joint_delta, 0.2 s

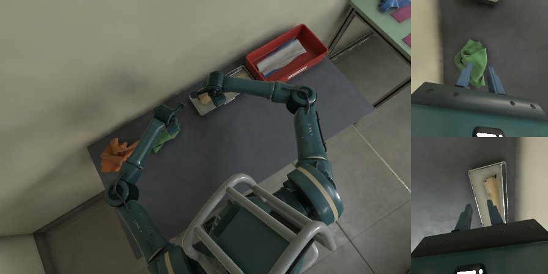R joints 81 35 -83 82 -106 82 -43, 576 -186 148, 21 1 -98, 98 0 21, 34. L joints 83 13 -87 72 -107 83 -31, 571 33 146, 21 -1 -98, -98 0 -21, 34. Torso joints 463. Base. Camera 129 22 1133, 30 -8 -95, -51 -85 -9

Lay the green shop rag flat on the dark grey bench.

R500501500501500500500500 L500500500501500500501500 B500506500
